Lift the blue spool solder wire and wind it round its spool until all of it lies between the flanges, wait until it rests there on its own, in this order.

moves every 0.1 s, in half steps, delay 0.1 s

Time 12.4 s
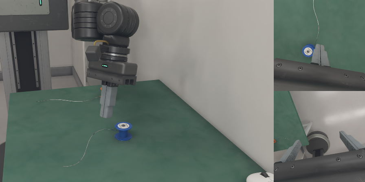C522 R388529418500600500406500467110e344461463 L486582414490597476423508563000e464542491

L515552524506510487500
L509554508505510484500
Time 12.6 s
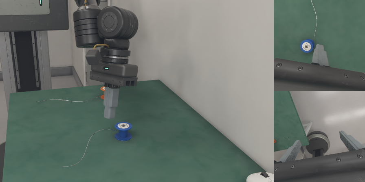C522 R388529418500600500406500467110e344461463 L487586418494597478426510566000e466549494

L501540498505510484500
L492524490504508483500
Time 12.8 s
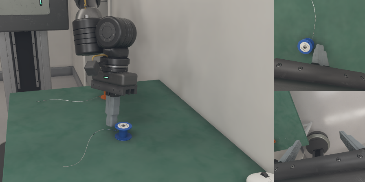C522 R388529418500600500406500467110e344461463 L488592418498598480428513569000e465552495

L489508481504506483500
L490500467509508479500
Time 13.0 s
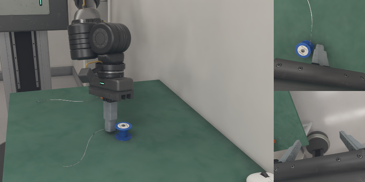C522 R388529418500600500406500467110e344461463 L487594417503598481431516571000e464552495

L496500459511510476500
L508498455509512475500
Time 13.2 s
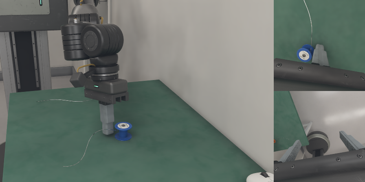C522 R388529418500600500406500467110e344461463 L486594414509598484434518573000e461548493

L517498459503512478500e504422479
L527496458494512480500e516466494
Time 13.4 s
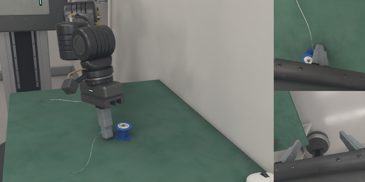C522 R388529418500600500406500467110e344461463 L487594409517598487439521576000e459539490

L535498458485514483500e516506505
L547498457477516487500
